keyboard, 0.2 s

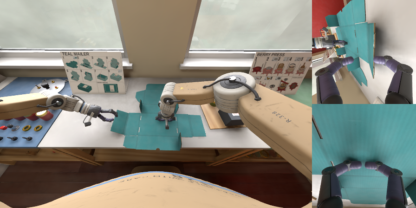R 59 606 338, 1 98 19, -100 0 3, 6, tips 0 -13 124, 0 9 125. L -237 541 317, 79 61 0, -61 79 4, 44, tips 0 29 128, 0 -31 131. Base. Head 0 52. Camera 1402, 0 79 62, 100 0 0

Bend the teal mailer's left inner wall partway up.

R> z11 L> d14 r18 k2 l6 x3
